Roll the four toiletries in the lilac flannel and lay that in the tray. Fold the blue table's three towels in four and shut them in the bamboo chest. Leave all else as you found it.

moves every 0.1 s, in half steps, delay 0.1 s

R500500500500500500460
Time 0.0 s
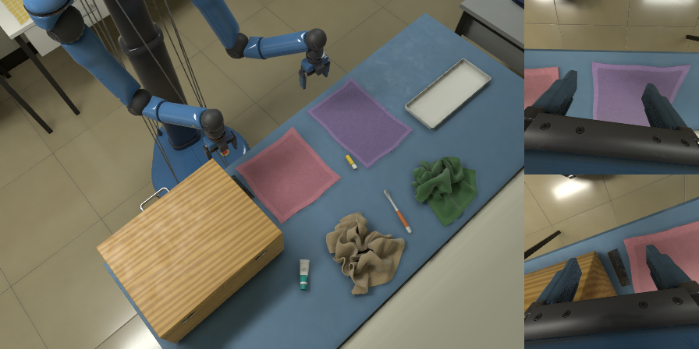C564 R439869451500600500585500552094e368827484 L528863527500600500585500552094e455829547

R502504499493500496460
R503512497482500489460
R504518495475500485500
R505518495474498482460
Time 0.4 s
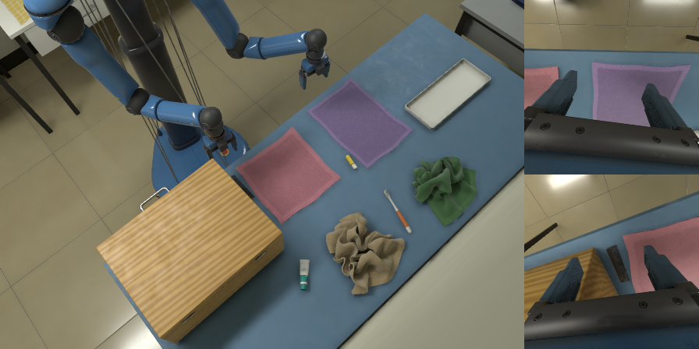C564 R440871451505599491585500552081e365828486 L529863527500600500585500552094e455829547

R505516495474498482466
R504516493474500482500
R506516493474500482500
R506518493475498485500
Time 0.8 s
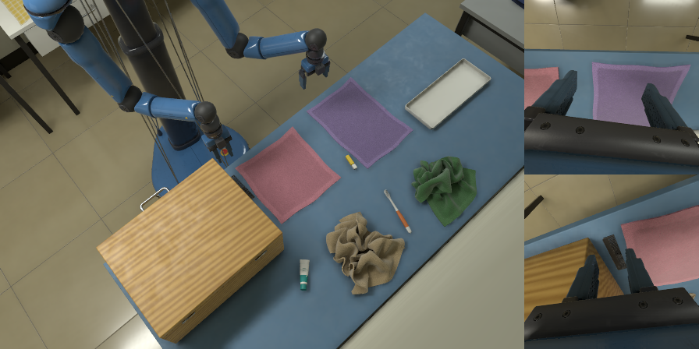C564 R441875449518594472585500553040e357831491 L528863527500600500585500552094e455829547

R505516495475498485500
R505514495474500482500
R505514495474500482500
R505514495474500482500
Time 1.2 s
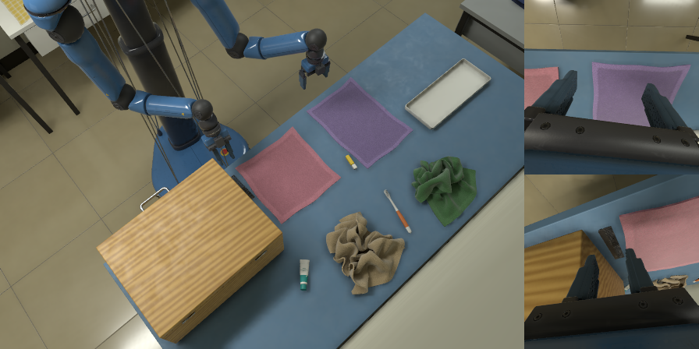C564 R442878448529584454585500553040e349833495 L528863527500600500585500552094e455829547

R507518491474498482500
R508524486475498485500
R513532477482500489500
R517542469491500493500
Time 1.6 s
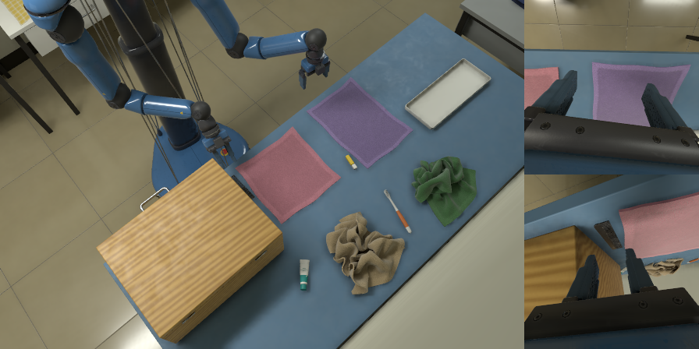C564 R444883445538570440584500554040e344834497 L528863527500600500585500552094e455829547

R519548462
R520550458
R515536469
R506516487
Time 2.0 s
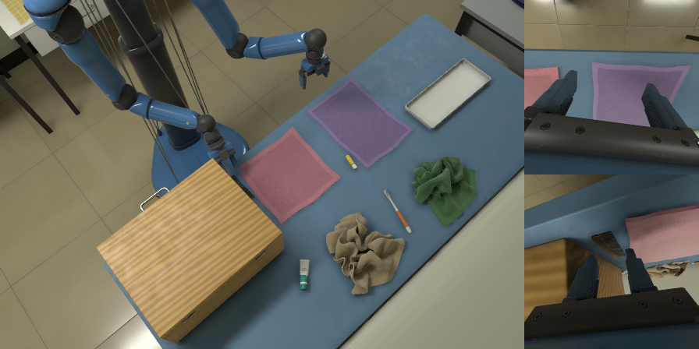C564 R448894437539568438584500554040e350833495 L528863527500600500585500552094e455829547

hold
hold
hold
hold
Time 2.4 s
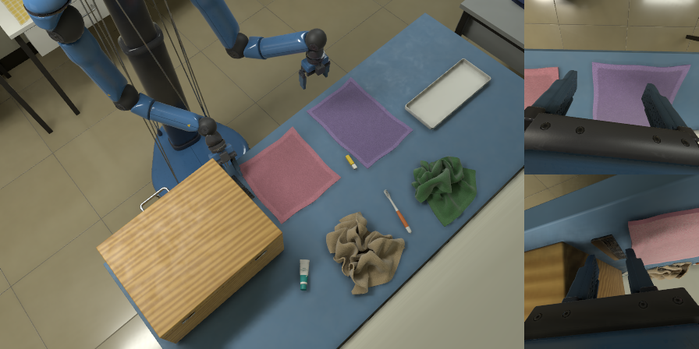C564 R448895436540568438584500554040e351833494 L528863527500600500585500552094e455829547

hold
R500504500
R500506500
R500506500
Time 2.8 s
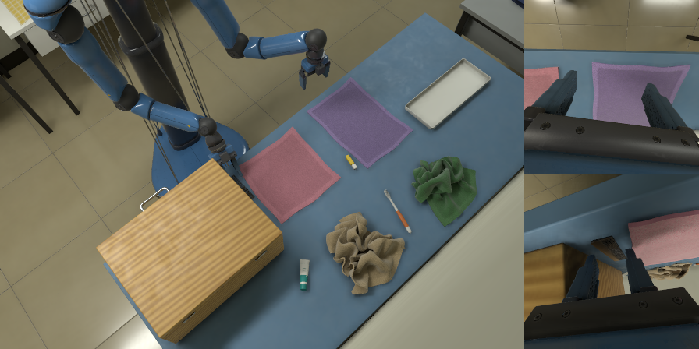C564 R448895436540568438584500554040e351833494 L528863527500600500585500552094e455829547

R500508500
R500508500
R500508500
R498508499
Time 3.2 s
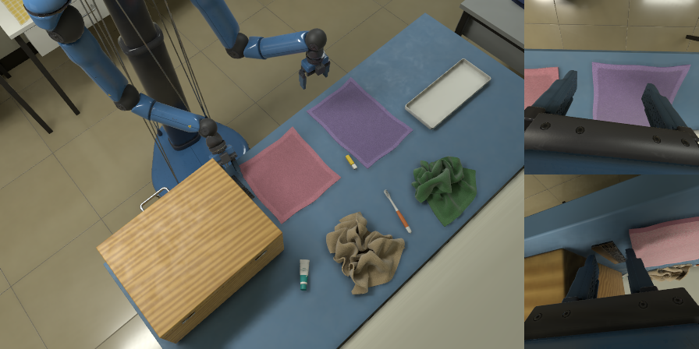C564 R449897436540568438584500554040e352833494 L528863527500600500585500552094e455829547

R498508499
R500508500
R500500500
hold
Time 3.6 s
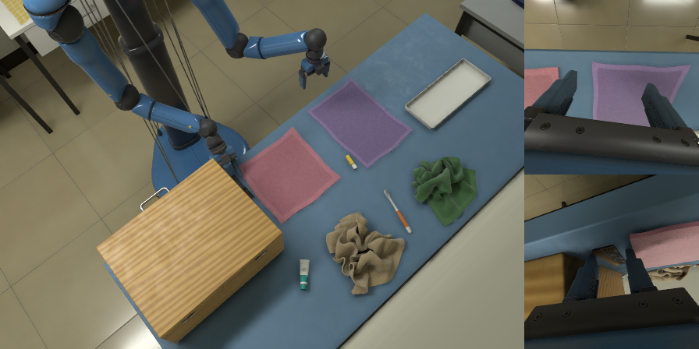C564 R449898436540568438584499554040e352832494 L528863527500600500585500552094e455829547

hold
hold
hold
hold
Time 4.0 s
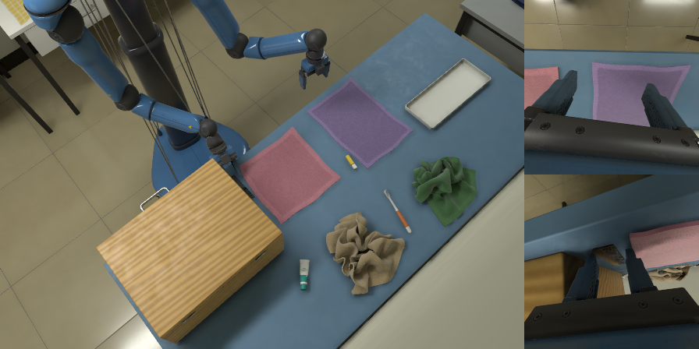C564 R449898436540568438584500554040e352832494 L528863527500600500585500552094e455829547

R498500499500500500496
hold
R500500500499500502500
hold
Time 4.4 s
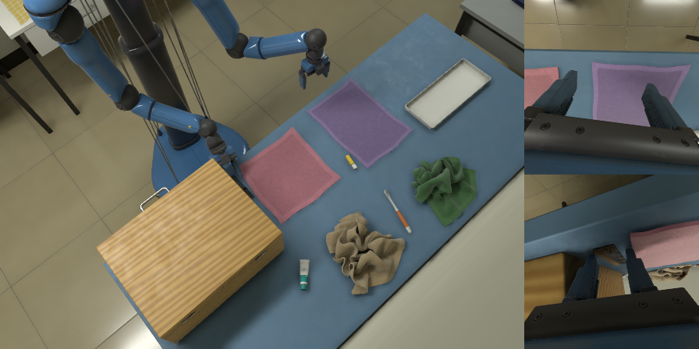C564 R448898436540568438584499554037e352832494 L528863527500600500585500552094e455829547

R500500500500500500496
hold
R498500499500500500496
hold
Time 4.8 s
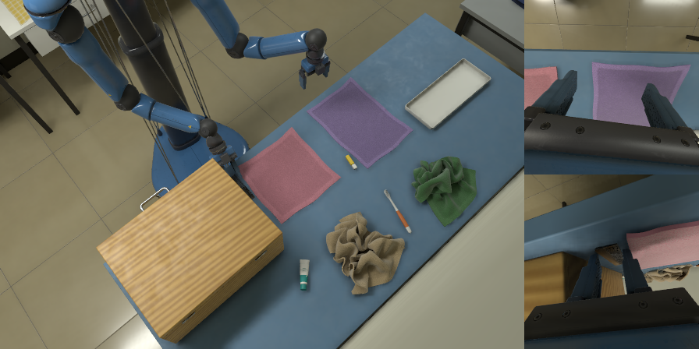C564 R449898436540568438584500554030e352832494 L528863527500600500585500552094e455829547

R500502500499500502496
R500502500
R500502500500500500496
hold
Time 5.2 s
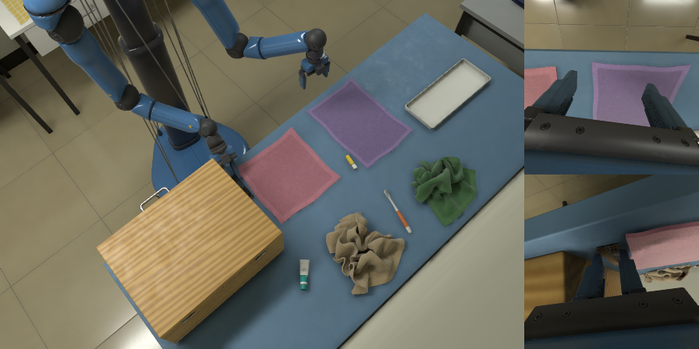C564 R448898436539568438584500554020e352832494 L528863527500600500585500552094e455829547

R500502500502500501496
hold
R500502500500500500496
hold
